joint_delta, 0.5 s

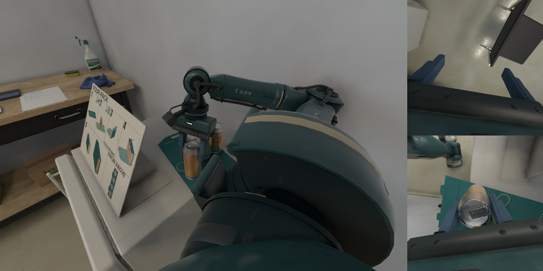R joints 115 107 -105 132 -79 96 -62, 260 -379 160, 0 20 -98, 100 0 0, 53. L joints 114 1 88 80 66 95 98, 391 545 295, 0 0 -100, 0 100 0, 110. Torso joints 415. Base. Head -63 38. Camera 69 -77 506, 36 -70 -61, -89 -45 0

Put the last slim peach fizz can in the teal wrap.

R472491503450462470636494 B500500500 E501500
